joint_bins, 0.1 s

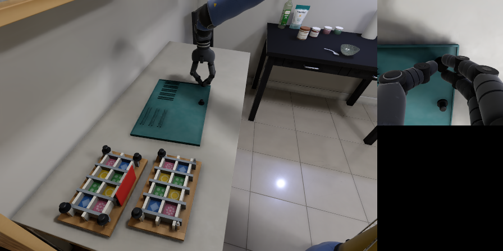R joints 39 123 -117 67 -28 49 -59, -190 -1115 54, -2 7 -100, -40 91 8, 5, tips 0 -15 176, 15 12 178, -15 13 178. Torso joints 622. Base. Camera 598 -643 623, -58 -41 -70, -60 80 3

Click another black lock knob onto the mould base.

124 131 135 136 126 125 130 0 128 128 128 128 128 128 128 128 128 128 128 128 128
